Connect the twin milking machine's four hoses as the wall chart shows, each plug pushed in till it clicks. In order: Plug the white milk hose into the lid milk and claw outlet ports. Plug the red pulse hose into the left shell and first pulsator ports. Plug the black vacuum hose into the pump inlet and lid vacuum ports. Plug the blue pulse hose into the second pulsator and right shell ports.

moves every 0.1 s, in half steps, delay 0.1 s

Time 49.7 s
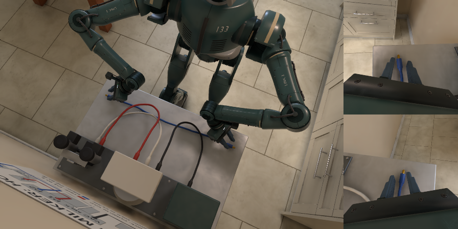C571 R425761363432573502503500600031e412693410 L566762307551574456435500424032e602687314

R500522500 L498522499
R500514500 L500514500
hold
R500502500
hold
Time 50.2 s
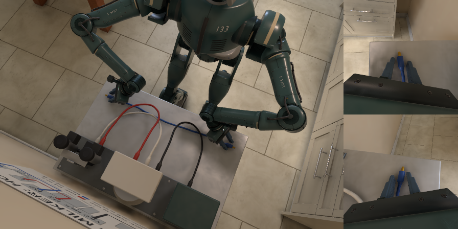C571 R425766363431573502503500600031e413696409 L566768307551574455434499424032e601690313

hold
R500502500501500498469 L500502500500500500468
hold
hold
R499502502500500500500
hold
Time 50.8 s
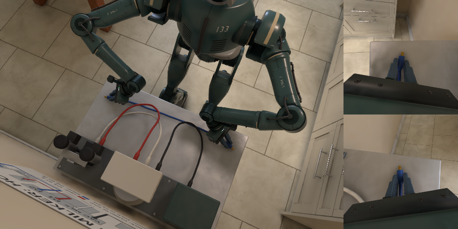C571 R426766362432573502503500600015e413696409 L566768307551573455434500424016e601690313

hold
hold
hold
R496492502500498500500 L501492498500502500500
R496482502500496500500 L500482500500504500500
R497464500500492500500 L499464502500508500500
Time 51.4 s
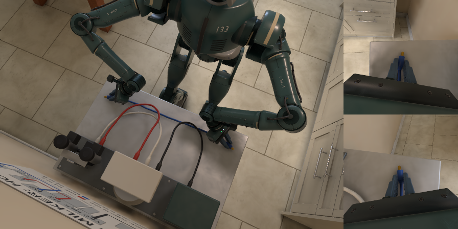C571 R426765362432574501502501600016e413696409 L566767307550574455434500425015e601690313

R497448500502490501500 L496448502498512499500
R494432501500484503500 L488432506498518499500
R494424501499478502500 L479424509501524498500
R494416501499472502500 L469416513501530498500e494434505
R496418499500468500500 L460418516498534499500e480422508
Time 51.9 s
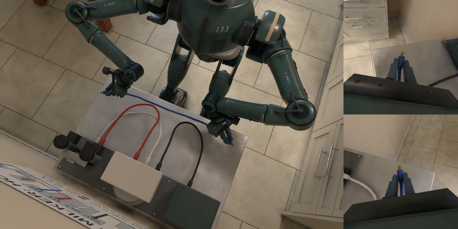C571 R425749363433573491488501599016e410688416 L562751309543574448423500437015e603681314

R491428491500466500500 L445422512498536499500e475432507
R488438482500464500500 L432428506500536500500e471444509
R484456471499466502500 L419440497500536500500e463456508
R480470466499466502500 L408448491500538500500e459470506
R476480461500466500500 L399454487500538500500e454474507
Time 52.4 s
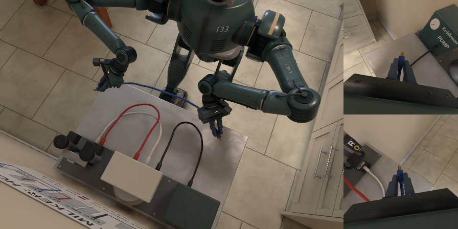C571 R422733358439573469455500589016e408681432 L542731310521573436405500468015e594663316

R477484457498466499500 L396456485500536500500
R477484457498466499500 L396456485500536500500
R477484457500466500500 L394458487499536502500
R477486457500468500500 L396462485499536502500
R475488456497470500500 L397468483500534500500
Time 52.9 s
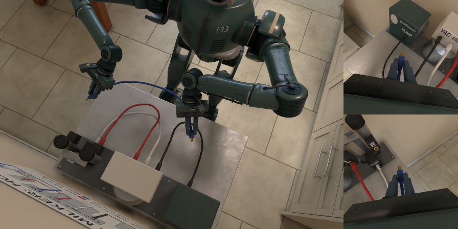C571 R416729348450573454432500573016e408681438 L517720307502573432400500497015e584659318

R475492456497472500500 L399478480500530500500
R476494454500472500500 L398486477499528502500
R476498451500474500500 L401494474499528502500
R476500451498478499500e500492486 L402498472499526502500
R476500454498480499500 L404500474500524500500
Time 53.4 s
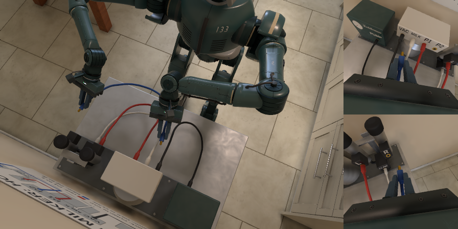C571 R409727335463573443416500555016e408681439 L490716302484573434403500524015e572659320

R475498456500480500500 L408500474500522500500
R479500461500482500500 L423500477500518503500
R483500468500486500500 L439502482500514503500
R491500479 L462502488499510502500
R494500488500496500500 L479502495
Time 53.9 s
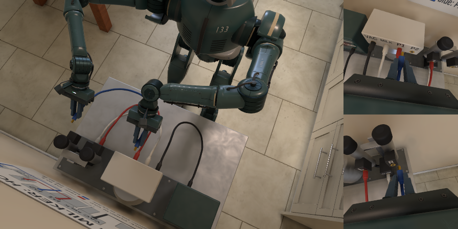C571 R403727325472573438409500541016e408680434 L470716296473573438408500539015e559664323

R496500495 L492500497
R498500499
hold
hold
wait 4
R505508496 L494508501501500498500
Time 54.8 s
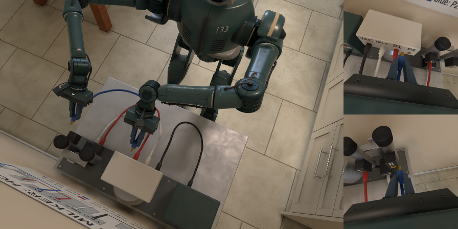C571 R403727324473573437408500540016e408680433 L468716296472573438409500540015e558664323

R510520490 L484520501
R517534483500502500500 L474534502
R519540479 L470540501502502501500
R518536478 L471536499
R509526480497500500500 L477524494
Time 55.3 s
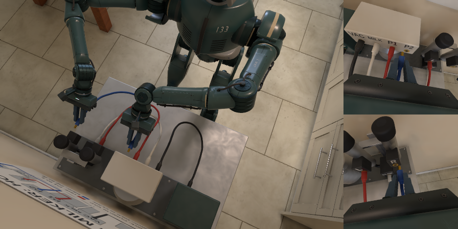C571 R406733321472573438409500541016e408681428 L464722296472574438409500541015e553668325

R501512481 L485512490500500500500
R495504482 L490504486
R493498483 L493500483
R492498484 L495498482
R490496483 L495498479498498499500
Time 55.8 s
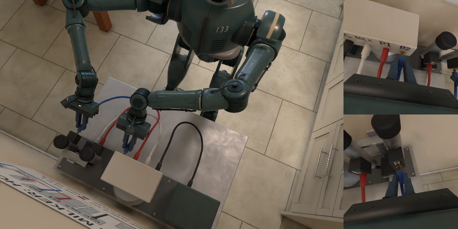C571 R406737316473573437409501541016e409682423 L459726293472574439409499541015e549672326

R489496480 L496498475497498500500
R488496479496502502500 L495498472496498502500
R487494476495500504500 L496498468
R486494475 L495498465494496501500
R487494476 L496498468
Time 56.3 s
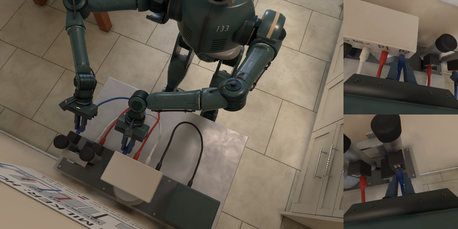C571 R405737314472573437409500541016e409682421 L459726291472574439409500541015e548673327

L497498469
hold
hold
R494496488e500496500 L499498484496500502500
R498498496496500502516e499492504 L499500494497500500516
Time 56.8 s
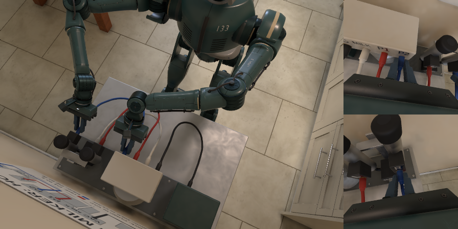C571 R405737313472573438409500541016e409682420 L458726291473575439409500541015e547673327

R498498499 L500500497
hold
R500502503500500500500
R502500501
hold
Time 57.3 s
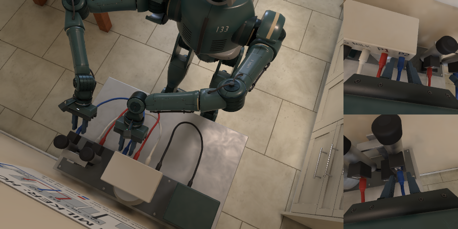C571 R405737313472573437409500541032e409681420 L458726290473574438409501540031e547673327

R500498500
R502492504 L501492506
R505482511 L505484511
R509468521 L510470517
R513454531 L518460523
R517440542 L532454530
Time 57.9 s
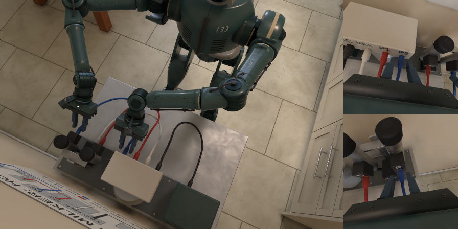C571 R406733316472573437409500541032e409680423 L459722292473574438409501540031e548670327

R522434552499500502500 L549454532
R526430560 L567458530499500502500
R527428566499500502500 L581462528
R529426570 L589466526
R529428570499500502500 L592468526498500499500
